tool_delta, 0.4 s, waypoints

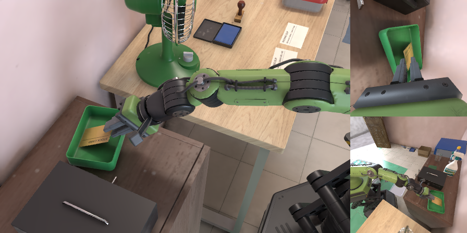R -156 741 545, -74 67 13, -66 -75 11, 14. Camera 806, 0 79 62, 100 0 0

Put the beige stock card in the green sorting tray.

R501533435502500500526
